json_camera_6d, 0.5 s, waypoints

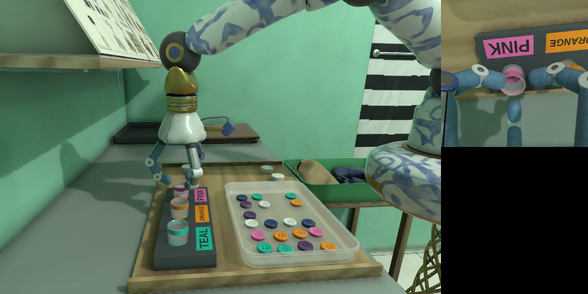R -76 74 556, -2 96 29, -50 24 -83, 35, tips 0 -19 132, 23 13 134, -27 16 135. Base. Camera 1092, 2 -96 -28
{"arm": {"position": [-0.076, 0.074, 0.556], "rotation": [0.868, 0.156, -0.472, -0.497, 0.240, -0.834], "gripper": 0.035, "thumb": [0.000, -0.019, 0.132], "index": [0.023, 0.013, 0.134], "middle": [-0.027, 0.016, 0.135]}, "base": [0.000, 0.000, 0.000]}

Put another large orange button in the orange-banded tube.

{"arm": {"position": [0.034, 0.092, 0.491], "rotation": [0.961, 0.092, -0.259, -0.275, 0.269, -0.923], "gripper": 0.025, "thumb": [0.000, -0.020, 0.133], "index": [0.017, 0.010, 0.133], "middle": [-0.018, 0.011, 0.133]}, "base": [0.000, 0.000, 0.000]}
